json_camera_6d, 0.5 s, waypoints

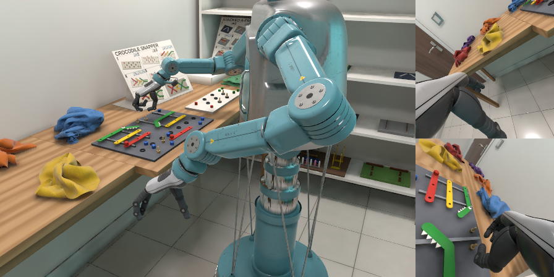R -268 -114 1524, -9 92 38, -94 4 -33, 8, tips 17 30 107, 18 63 108, 6 43 74. L -112 190 899, 0 91 41, 100 2 -6, 96, tips 15 12 123, 21 -106 124, 4 -106 125. Base. Camera 569, 0 -91 -41
{"right": {"position": [-0.268, -0.114, 1.524], "rotation": [0.322, 0.385, -0.865, -0.942, 0.041, -0.333], "gripper": 0.008, "thumb": [0.017, 0.030, 0.107], "index": [0.018, 0.063, 0.108], "middle": [0.006, 0.043, 0.074]}, "left": {"position": [-0.112, 0.190, 0.899], "rotation": [0.068, -0.408, 0.910, 0.998, 0.025, -0.063], "gripper": 0.096, "thumb": [0.015, 0.012, 0.123], "index": [0.021, -0.106, 0.124], "middle": [0.004, -0.106, 0.125]}, "base": [0.000, 0.000, 0.000]}

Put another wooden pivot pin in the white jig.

{"right": {"position": [-0.270, -0.106, 1.524], "rotation": [0.322, 0.386, -0.864, -0.942, 0.038, -0.334], "gripper": 0.009, "thumb": [0.017, 0.030, 0.107], "index": [0.018, 0.063, 0.108], "middle": [0.006, 0.044, 0.074]}, "left": {"position": [-0.111, 0.190, 0.899], "rotation": [0.068, -0.409, 0.910, 0.998, 0.025, -0.063], "gripper": 0.096, "thumb": [0.015, 0.012, 0.123], "index": [0.021, -0.106, 0.124], "middle": [0.004, -0.106, 0.125]}, "base": [0.000, 0.000, 0.000]}
